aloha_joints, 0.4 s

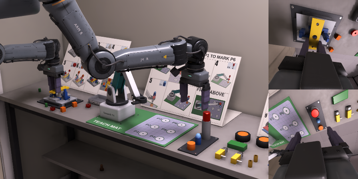R joints 21 6 16 74 -5 -96 -12, 537 -385 163, 0 0 -100, 0 -100 0, 94. L joints -7 -3 12 95 32 -87 -32, 358 345 72, -1 0 -100, 21 -98 0, 31. Torso joints 607. Base. Camera -559 -1399 732, 59 74 -33, 77 -63 -3
[-0.126, -0.055, 0.206, 1.659, 0.562, -1.524, -0.557, 0.33, 0.366, 0.099, 0.274, 1.294, -0.087, -1.673, -0.205, 1.00, 0.607, 0.000, 0.000, 0.000]

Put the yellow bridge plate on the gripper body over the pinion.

[-0.127, -0.062, 0.214, 1.653, 0.562, -1.514, -0.557, 0.00, 0.367, 0.098, 0.274, 1.294, -0.087, -1.673, -0.205, 1.00, 0.607, 0.000, 0.000, 0.000]
